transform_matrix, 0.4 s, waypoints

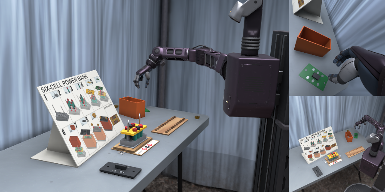R 468 -536 133, 0 0 -100, 92 39 0, 30, tips 13 18 105, 20 61 105, 6 60 105, -8 34 55, -18 32 50. Base. Camera 386 1247 505, 4 -97 -23, -100 -5 3
matrix: -0.391 0.920 -0.002 0.468 0.920 0.391 0.001 -0.536 0.001 -0.001 -1.000 0.133; gripper: 0.030; thumb: 0.013 0.018 0.105; index: 0.020 0.061 0.105; middle: 0.006 0.060 0.105; ring: -0.008 0.034 0.055; little: -0.018 0.032 0.050
base: 0.000 0.000 0.000

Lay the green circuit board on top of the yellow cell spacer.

matrix: -0.399 0.917 -0.003 0.467 0.917 0.399 0.002 -0.534 0.002 -0.002 -1.000 0.014
